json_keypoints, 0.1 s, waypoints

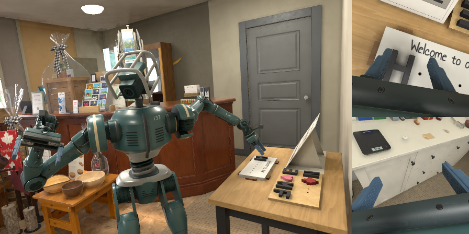R 366 -393 365, 90 -2 -44, 17 -90 40, 110. L -4 748 80, 41 40 -82, 69 -72 0, 66. Base. Camera 1184 -185 570, -94 30 -16, 32 94 -9
{"right": {"points": [257.8, -389.8, 417.1, 354.8, -334.4, 338.6, 376.9, -451.2, 391.1]}, "left": {"points": [-53.9, 700.7, 178.1, 25.4, 717.2, 79.6, -33.8, 779.4, 79.9]}, "base": [0.0, 0.0, 0.000]}

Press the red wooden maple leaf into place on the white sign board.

{"right": {"points": [258.5, -389.5, 417.1, 355.4, -334.1, 338.5, 377.7, -450.9, 391.1]}, "left": {"points": [22.6, 689.6, 177.9, 91.5, 728.3, 79.9, 26.7, 768.1, 79.6]}, "base": [-0.4, 0.1, 0.000]}
